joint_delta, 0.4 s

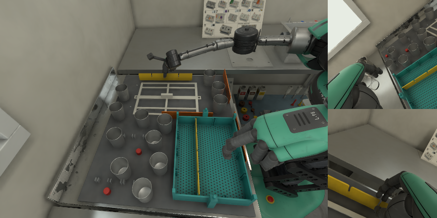R joints 98 19 -89 44 42 -96 120, 723 -307 53, 24 -12 -96, -3 -99 12, 14, tips 15 32 125, 24 62 125, 6 62 125, -10 40 66, -21 39 59. L joints 135 73 -83 112 90 -93 39, 476 292 312, 0 0 -100, -100 0 0, 96, tips 15 12 123, 23 -106 124, 6 -106 125, -10 -40 66, -21 -39 60. Torso joints 175. Base. Camera 626 462 624, 11 -66 -74, -99 -8 -7

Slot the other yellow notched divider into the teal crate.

R498500500501499501502489t500506500i500495500m500495500r500500500l500500499 Lt500500500i499500500m500500500r500500500l501501501 B500500500
